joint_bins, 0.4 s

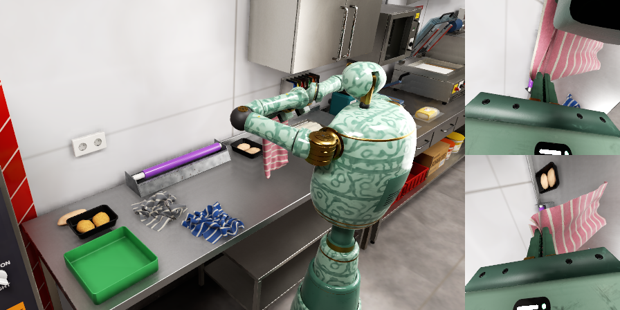R joints 99 26 -84 127 96 -124 48, 444 -66 409, 75 1 -66, -66 -2 -75, 4. L joints 98 24 -83 125 99 -128 53, 442 54 410, 75 0 -66, -66 -2 -75, 2. Torso joints 549. Base. Camera -653 1283 1105, 64 -59 -48, -67 -74 3

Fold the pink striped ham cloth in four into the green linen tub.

130 126 128 127 130 127 132 13 128 130 129 129 127 128 124 0 128 128 128 128
